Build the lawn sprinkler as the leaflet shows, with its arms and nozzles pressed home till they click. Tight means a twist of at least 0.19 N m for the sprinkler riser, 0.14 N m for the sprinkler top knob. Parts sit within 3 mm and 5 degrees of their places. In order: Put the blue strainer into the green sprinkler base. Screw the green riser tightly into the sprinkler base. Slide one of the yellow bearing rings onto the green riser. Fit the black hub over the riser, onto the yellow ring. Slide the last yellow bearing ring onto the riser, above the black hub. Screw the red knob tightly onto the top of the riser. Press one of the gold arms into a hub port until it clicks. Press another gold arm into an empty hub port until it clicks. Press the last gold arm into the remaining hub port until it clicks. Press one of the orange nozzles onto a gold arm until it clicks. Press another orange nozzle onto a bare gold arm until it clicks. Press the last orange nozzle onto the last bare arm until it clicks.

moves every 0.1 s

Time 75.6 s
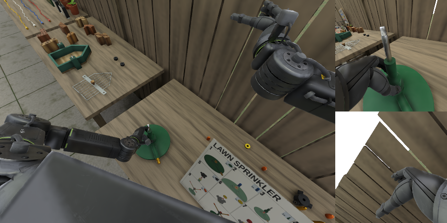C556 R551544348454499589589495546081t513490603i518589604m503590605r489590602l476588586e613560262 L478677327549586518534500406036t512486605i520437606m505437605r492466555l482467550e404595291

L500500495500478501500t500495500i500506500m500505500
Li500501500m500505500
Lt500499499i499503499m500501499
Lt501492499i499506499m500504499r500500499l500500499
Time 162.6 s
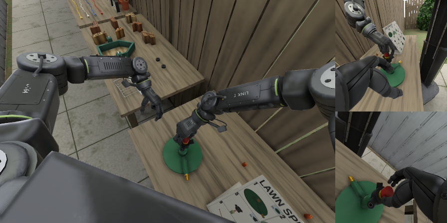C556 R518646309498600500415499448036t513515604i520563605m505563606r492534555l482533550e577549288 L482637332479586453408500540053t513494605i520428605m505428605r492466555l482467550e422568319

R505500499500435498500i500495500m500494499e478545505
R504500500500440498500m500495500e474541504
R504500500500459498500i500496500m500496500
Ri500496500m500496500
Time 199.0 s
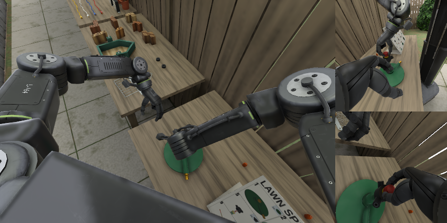C556 R520647310501600500549499587022t518524603i522555605m509561606r491536547l482535543e569558290 L482637332480586453408500540053t513494605i520428605m505428605r492466555l482467550e423568318

Rt496489501i499508500m498505499r500498503
Ri498508500m498504499r500497504l500499504
Rt497495501i497507500m496503499r500499504l500499503
Rm498500500r500500503
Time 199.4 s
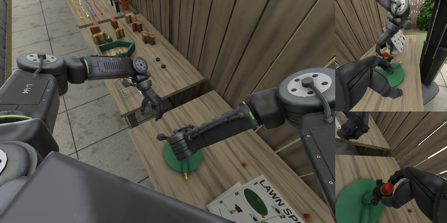C556 R520647310501600500549499587039t514514604i520565605m506566605r492534551l482534546e568558290 L482637332479586453408500540053t513494605i520428605m505428605r492466555l482467550e422568319

R500500502500493500500i500501500r500500503l500500501
R501500504500484500500i501498500r500500502l500500501e513498497
R502500503500466500500r500500502l500500501e527496493
R502500501500453501500r500500502l500500501e543502486
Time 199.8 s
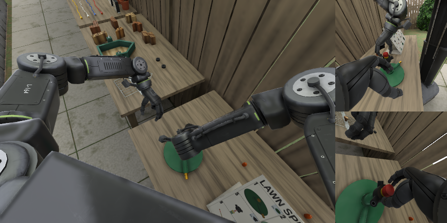C556 R521647311501600500533500595039t513514604i520565605m505565605r492534554l481534548e573557289 L482637332480586453408500540053t513494605i520428605m505428605r492466555l482467550e423568318

R502499498500459500500l501500501e539504486
R501499498500476500500l501500501
R500499498
Rl500500501
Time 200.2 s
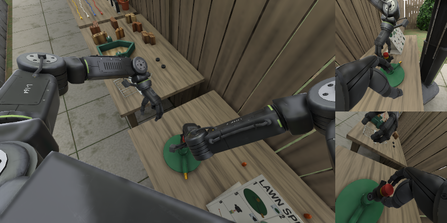C556 R520647311501600500497500600038t513514604i520564605m505565605r492534555l482534549e581558286 L481637333479586453408500540053t513494605i520428605m505428605r492466555l482467550e422568319

hold
hold
hold
Rl500499501
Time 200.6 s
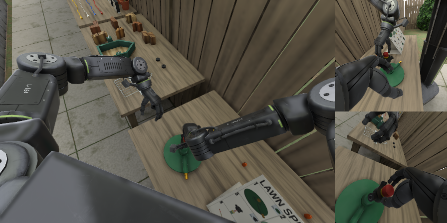C556 R520647311501600500497500600038t513514604i520564605m505565605r492534556l482534549e582558286 L482637333480586453408500540053t513494605i520428605m505428605r492466555l482467550e423568319

R501499499
hold
hold
R501500499501499501500t500504500i500496500m500495500e506504497
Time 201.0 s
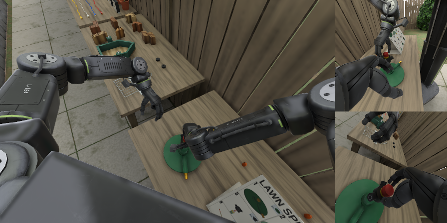C556 R520647311501600500497500600038t513514604i520564605m505565605r492534556l482533550e582558286 L482637333480586453408500540053t513494605i520428605m505428605r492466555l482467550e423568319

Re508506496
Rt500504500i500496500m500495500e509509495
R501499498500500500500t500503500i500496500m500495500e506509496
Rt500503500i500496500m500495500e508510495
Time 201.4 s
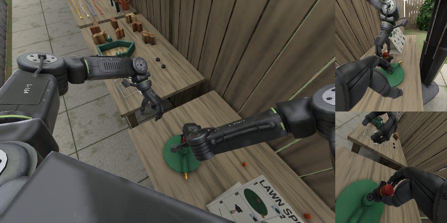C556 R520647311500600500496500600029t513518604i520560605m505559605r492534556l482533550e584561285 L482637333479586453408500540053t513494605i520428605m505428605r492466555l482467550e422568319

Rt499503500i500496500m500495500
Rt499503500i500496500m500495500e506510495
R500500498500501500500t499500500i500501500m500499500
R501500498500506500500t501508498i499497499m500497498r500500499l501500499
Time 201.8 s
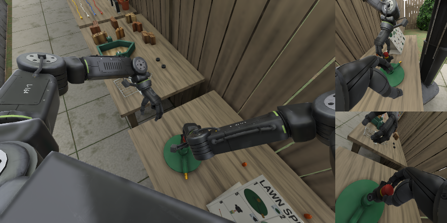C556 R520647311500600500497500600025t512519604i520557605m505555606r492534556l482533550e586564283 L482637333480586453408500540053t513494605i520428605m505428605r492466555l482467550e423568319

R501500498500512500500t502516496i499494498m500493497r500500497l501500498
R500500498500516500500t502521494i499490498m500490496
R500499499500516500500t503519494l501500498
R501499499501511500500t504519494i498490497m499489496r500500498l501500498
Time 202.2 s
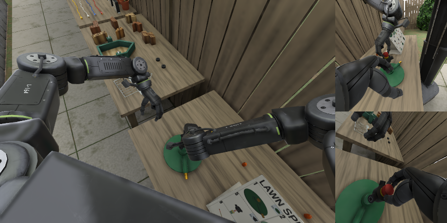C556 R521647311500600500512500599022t510522604i521556605m506556605r492534553l483533548e585567283 L482637333480586453408500540053t513494605i520428605m505428605r492466555l482467550e423568319

R501499499501506500500t506519494r500500498
Ri498491497r500500498l500500498
Rt508520494r500500498l500500498
hold
R501499499500502500500t509520494r500500498l500501498
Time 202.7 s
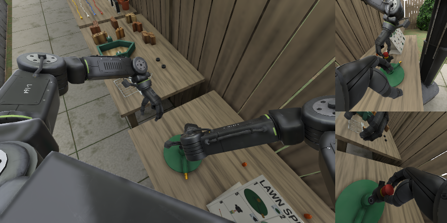C556 R521647311500600501517499599021t509521604i520555605m505555605r492534550l483533545e584568283 L482637333480586453408500540053t513494605i520428605m505428605r492466555l482467550e423568319

R501499498500508500500e495502502
R501500498500514500500e486494508
R501499499500513500500t510520494r500501499l500501499e485490509
R501499499500508500500
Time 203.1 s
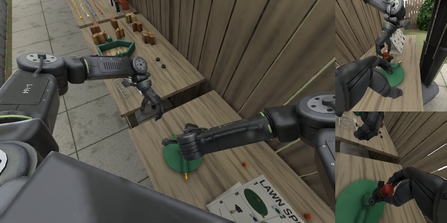C556 R520647311500600500528500596022t509521604i521555605m505556605r492534549l482534544e580567285 L482637333480586453408500540053t513494605i520428605m505428605r492466555l482467550e423568319

hold
hold
Rt509521493m499488495r500501499l500501499
R501500498500503500500e495496503
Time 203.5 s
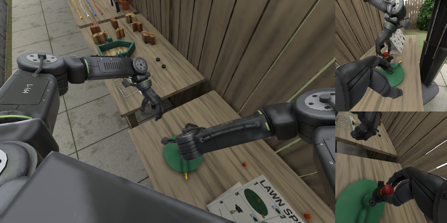C556 R521647311500600500530500595022t512521604i521555605m505556605r492535548l482535543e580566286 L482637332480586453408500540053t513494605i520428605m505428605r492466555l482467550e423568319

R501500498500512500500e478482511
R502499498500522500500e463471516
R502499499500520500500
R502499498e483488506
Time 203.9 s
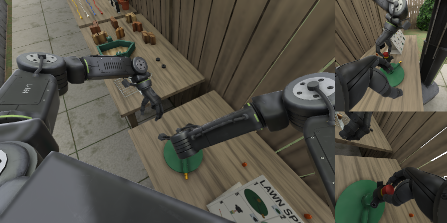C556 R521647311500600500546500589021t513521604i521555605m504556605r492535547l482535542e571559289 L482637332480586453408500540053t513494605i520428605m505428605r492466555l482467550e423568318

R502499498500505500500e493496502
hold
hold
hold
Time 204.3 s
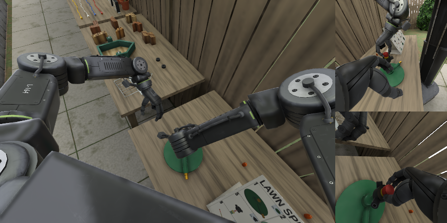C556 R521647311500600500550500587021t512522604i521554605m504556605r492535547l482535542e569558290 L482637332480586453408500540053t513494605i520428605m505428605r492466555l482467550e423568319

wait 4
Rt507516495i498493498m500490496
Rt503506499i499497500m500496499
Rt500499500i500501500m500501500
Rt500499500i500501500
Rt500499500i500501500m500502500
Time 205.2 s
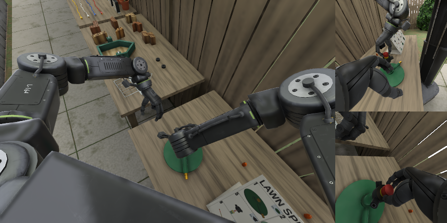C556 R521647311500600500550500587025t513519604i522557605m504556605r492535547l482535542e569558290 L482637332479586453408500540053t513494605i520428605m505428605r492466555l482467550e423568319

Rt500499500i500502500m500503500
Rt500496500i499505500m500506500r500500501l500500501
Rt500495500i499507500m500506500r500500503l500499503
Rt500496500i499505500m501504500r500499503l501497503
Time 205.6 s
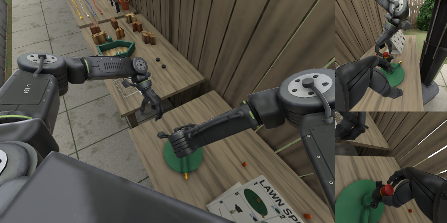C556 R521647311500600500550500586035t512515604i521562605m504562605r492535549l482535544e569558290 L482637333480586453408500540053t513494605i520428605m505428605r492466555l482467550e423568319

Rt500499500i499502500m501502500r500499506l500499503
Rl501498503
hold
Rl501499502
Rr500500501
Rl500500501
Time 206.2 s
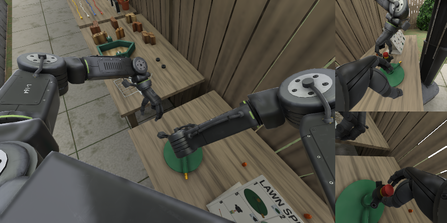C556 R521647311500600500550500586036t512515604i520563605m505564605r492534555l482532549e569558290 L482637333480586453408500540053t513494605i520428605m505428605r492466555l482467550e423568319

Rl500500501
hold
hold
Rl500501501
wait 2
R501489499e500489501
R501480499e501482501
R501481498e500482501
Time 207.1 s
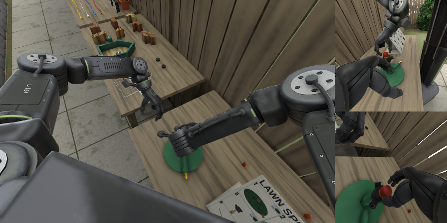C556 R521644311500600500550500587036t512515604i520563605m505564605r492534555l482533550e569555290 L482637333480586453408500540053t513494605i520428605m505428605r492466555l482467550e423568319

R501489498e502491500
hold
hold
hold
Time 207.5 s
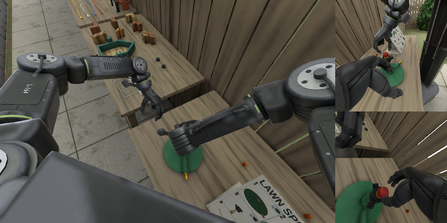C556 R521641311500600500550500587036t512515604i520563605m505564605r492534555l482533550e569553290 L482637333480586453408500540053t513494605i520428605m505428605r492466555l482467550e423568319

hold
Rt500497501i499504501m500496498
Rt500490502i497512502m499485490
Rt500481500i495520500m499475473
Rt500479498i494520497m500479465
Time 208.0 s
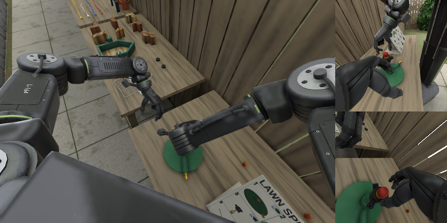C556 R521641311500600500550500587044t512506606i518575607m504548594r492534555l482533550e569553290 L482637333480586453408500540053t513494605i520428605m505428605r492466555l482467550e423568319

Rt500484497i495514497m501489470
Rm501497486
Rm500498494
Rm500500497
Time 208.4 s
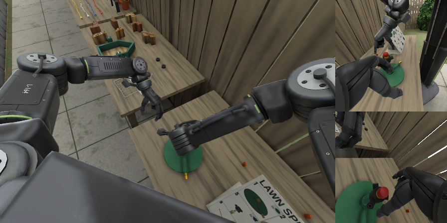C556 R521641311500600500550500587060t512490603i513589604m505536565r492534555l482533550e569553290 L482637333480586453408500540053t513494605i520428605m505428605r492466555l482467550e423568319

Rm500500497
R499498500499500501500t500508501i500497501 L501500498499499500500t499499500i500503500m500503500
R495491507493502505500t500514502i500492502 L506504499496493497500i500501500m500501500
R491482517485504511500t501516501i500488501 L511509499491485494500t500492499i500504500m500504499r500500499l500500499
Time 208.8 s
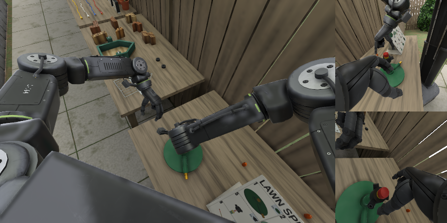C556 R520641312498600498551503586052t512496604i513586605m505536562r492534555l482533550e570552290 L482638333481585451407501538051t513493605i520429605m505430606r492466555l482467550e423569319

R488469530476506519500t500514501i500486501 L517516498484476491500t500497500i500502500m500501500r500501500l501500500
R491459540469507527500t500511500i500489500 L522522498478469488500t500494500i500504500m500504500
R508454545468506535500t500513500i500488500 L525527497475465487500t500501500i501500500m500500501r500500501l500500501
R529457543472504541500t500506500i500489500 L526530495473464487500e506553476
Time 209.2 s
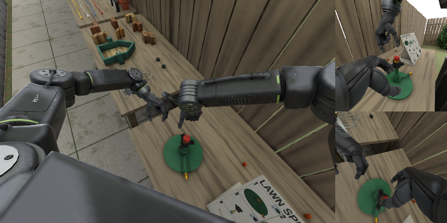C556 R517629323471590466551544574028t513512605i513570606m505536562r492534555l482533550e580550287 L490644332511572431402519504043t513488605i520432605m505433605r492467555l482467550e424580315

R553474527484498542500i500489500 L526532491472464487500i500499500m500499500e506560467
R568494506495492539500t500502500i500495500 L526533487470464488500e507563458
R572514484506485532500t500503500i500496500 L524534482469464489500e507561451
R568525470513480524500t500501500i500499500 L523536478468464491500e508557445
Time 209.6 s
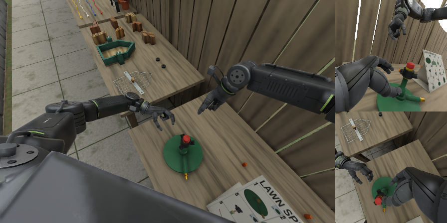C556 R535623328438563452518570569019t513517605i513561606m505536562r492534555l482533550e602560272 L500654328551541424414525456046t513490604i520431605m505432605r492466556l482467550e425600302

R561532461517476515500t500505499i500492499 L520536473469465492500e507552439
R556533458519472508500t500502500i500499500 L518534470470467494500e507545436
R552534455519468502500 L517529471475473495500e507535441
R549533453518466498500 L517522473480479497500e509526451
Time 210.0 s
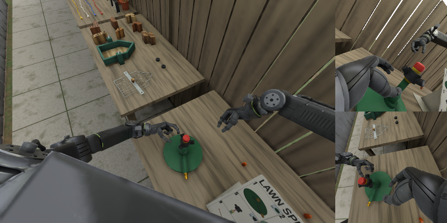C556 R556634314446565447484554583015t513519605i513558605m505536562r492534555l482533550e616570254 L508665320580511441440509421046t513490604i520431605m505432605r492466556l482467550e428616282

R547533451518465496500 L519514478488487498500e510518464
R547532450517466495500 L520507482493493499500e512513473
R549530449516470494500 L520503485e513510481
R550527450515474495500 L519501487t500497500i500503500m500503500e513508484
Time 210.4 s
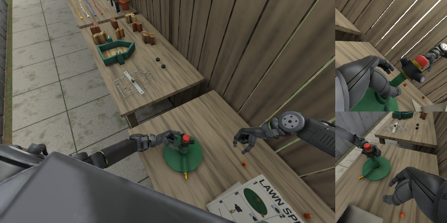C556 R573646297471579446454538580016t513519605i513559606m505536562r492534555l482533550e622572240 L515668314586503449449500414046t513490604i520431605m505432605r492466556l482467550e431622271

R552524450514477495500 L513500491501500500500t500495500i500505500m500505500e511506489
R553522449512478495500 Lt500495500i500505500m500505500e508504493
R553520448509478495500 Lt500495500i500505500m500505500
R552518447506477495500 Lt500496500i500505500m500505500
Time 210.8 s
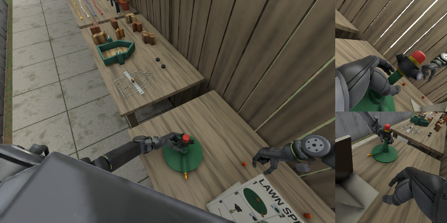C556 R593655280489588454435529570016t513519605i513559606m505536562r492534555l482533550e625570225 L519669312586504449449501414035t513485604i520437605m505437605r492466556l482467550e434624268

R550516445504475496500 Lt500496500i500505500m500505500
R548514443502471498500 Lt500496500i500505500m500506500
R545514440500467500500 Lt500496500i500505500m500506500
R541514437497462502500 Lt500496500i500505500m500506500
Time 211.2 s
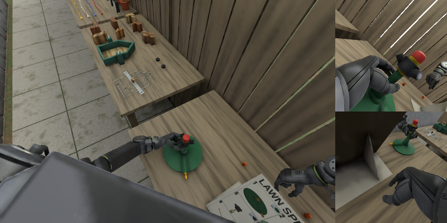C556 R611661261507590456416529547016t513519605i513559606m505536562r492534555l482533550e626568214 L519669312586504449449501414024t513480605i520443605m505444606r492466556l482467550e434624268

R538514435495458504500 Lt500496500i500505500m500501500
R535514433493455506500 Lt500496500i500501500
R532513432490455508500e499502498 Lt500495500m500500499
R529511430488455509500e499503499 Lt500500499i500503499m500502499
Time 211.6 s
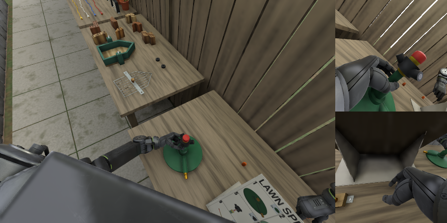C556 R624666237523588458403524497016t513519605i513559606m505536562r492534555l482533550e626568211 L519669312586504449449501414020t513477605i520444606m505444606r492466556l482467550e434624268

R528507433486457510500e499503499 Lt500493498i499507498m500506498r500500499l500500499
R526503437486461511500e499503498 Lt501486496i499511497m499510497r500500497l501500498
R521499450487469510500 Lt502480493i498513496m499512495
R515496464490478508500 Lm499510496l501500498
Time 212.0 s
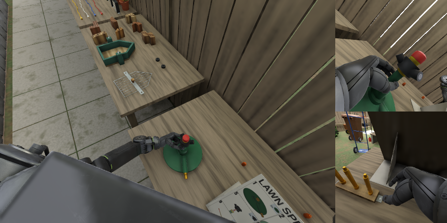C556 R634668216531585458413508451016t513519605i513559606m505536562r492534555l482533550e626569210 L519669312586504449449501414017t513475604i520446605m505446605r492466554l482467549e434624268

R508497479493487505500 Lm500510496r500500498l500500498
R503498489496493503500 Lr500500498
R500499495 Lr500500498l500500498
Lr500500498
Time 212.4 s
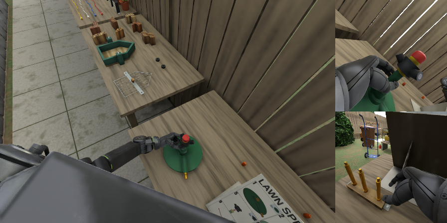C556 R637667210532584457420500440016t513519605i513559606m505536562r492534555l482533550e626570210 L519669312586504449449501414016t513475604i520446605m505446605r492466551l482467547e434624268

R499499499
Lr500500498l500499498
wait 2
Lr500499498l500499498
R498499500
R497499500
R496499500
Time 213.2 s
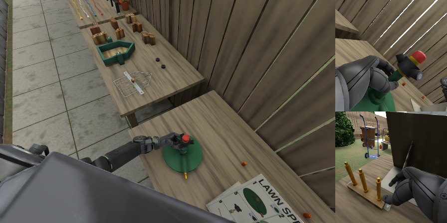C556 R637667210532584456420500440016t513519605i513559606m505536562r492534555l482533550e626570210 L519669312586504450449501414016t513475604i520446605m506446605r492466547l482465543e434624268

Lr499499500
hold
hold
R501506494500500499500
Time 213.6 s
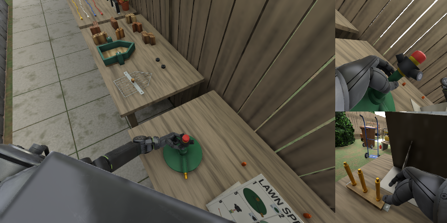C556 R636667210532584456420500440016t513519605i513559606m505536562r492534555l482533550e626570210 L519669312586504450449501414016t513475604i520446605m506446605r491465547l482465543e434624268

R504514489
R506520486
R507521486t500504500i500497500
R506518488t500506500i500494500
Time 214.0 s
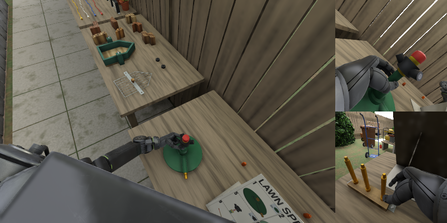C556 R639674206533584456420500440014t513521605i513558606m505536562r492534555l482533550e625574211 L519669312586504450449501414016t513475604i520446605m506446605r491465547l482465543e434624268

R504514491t500506500
R502508495500499500500t500505500i500494500
Rt500505500i500494500
Rt500506500i500494500
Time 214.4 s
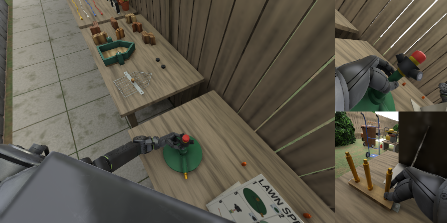C556 R640677204533584456420500440004t513527605i513550606m505536562r492534555l482533550e624577213 L519669312586504450449501414016t513475604i520446605m506446605r491465547l482465543e434624268

R499499499500499499500t500506500i501493500
Rt500503499i501496499
Rt500507497i501492497m500500499l500500499
Rt501511496i502488495m500500497r500500497l500500498
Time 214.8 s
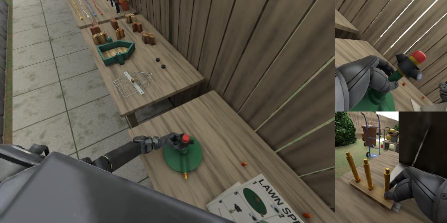C556 R640677204534584457421500439001t513529605i513548606m505536562r492534555l482533550e624577213 L519669312586504450449501414016t513475604i520446605m506446605r491465547l482465543e434624268

R498498499t501513495i502488495
R498491499t501514495i502487495m500500497l501500498
R498483501m500500497r499500498l501500498
R496479506503503499500t502513496r499500498
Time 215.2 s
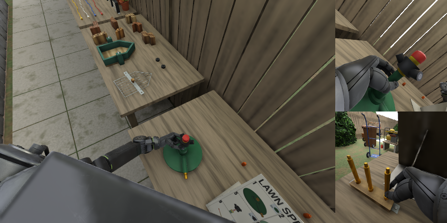C556 R640674204534584457421501439000t512530604i513548606m505537558r492534551l483533547e624575211 L519669312586504449449501414016t513475604i520446605m506446605r491465547l482465543e434624268

R494481514506506497500m500500497r500500498l500500498
R488487531512512493500
R481492548517516490500m500500497r500500498l500500498
R474496561520515492500
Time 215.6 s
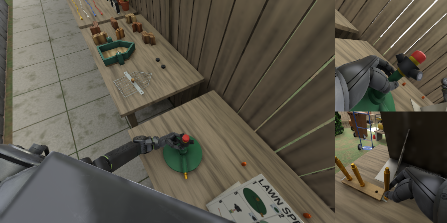C556 R636670216536587465414516452000t513529604i513548606m505537555r492534549l482533545e625569208 L519669312586504450449501414016t513475604i520446605m506446605r491465547l482465543e434624269

R469497566519510496500
R464498566514500504500m500501498r500501498l500501499
R459499565511490510500
R456498562509481515500e498513533
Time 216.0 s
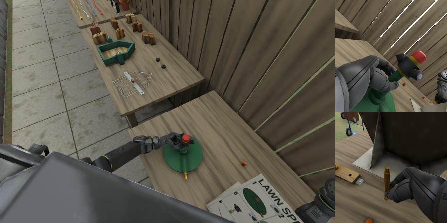C556 R623670240531593480413519454001t513529604i513548606m505538553r492535548l482534544e626570212 L519669312586504450449501414016t513475604i520446605m506446605r491465547l482465543e434624269

R454496560510476518500
R455492559513473518500
R455489558517473516500
R455487557519474514500r500501499l500501499
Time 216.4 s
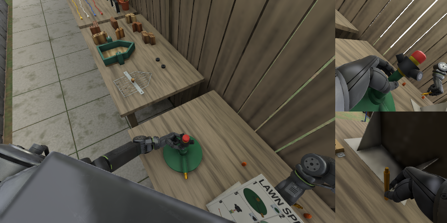C556 R607668261514599503429512431001t513529604i513548606m505538553r492535547l482534544e625573223 L519669312586504450449501414016t513475604i520446605m506446605r491465547l482465543e434624268

R454486557521476513500
R452485556521478511500e495504524
R450484554521479510500e494504525
R448483550520481508500e493504526
